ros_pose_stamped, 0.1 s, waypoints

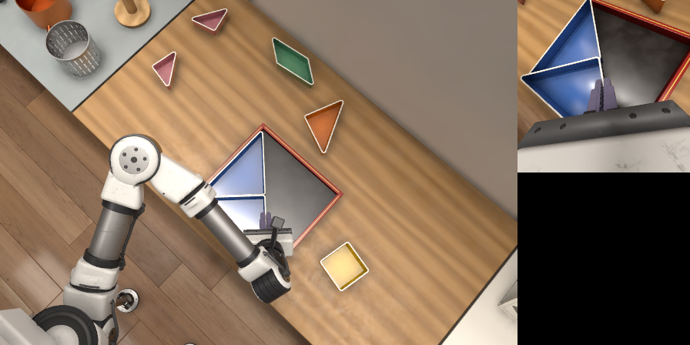R 662 -115 63, 51 46 -73, 66 -75 -1, 3. Base. Camera 544 -194 1149, 18 15 -97, 63 -77 0
pose: {position: {x: 0.6623, y: -0.1146, z: 0.0631}, orientation: {x: -0.871, y: -0.326, z: -0.341, w: 0.136}}
gripper: {position: 0.0029}
base: {forward: 0.0000, left: 0.0000, turn_left: 0.000}

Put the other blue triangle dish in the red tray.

pose: {position: {x: 0.6619, y: -0.1152, z: 0.0530}, orientation: {x: -0.871, y: -0.325, z: -0.341, w: 0.139}}
gripper: {position: 0.0000}
base: {forward: 0.0000, left: -0.0003, turn_left: 0.000}
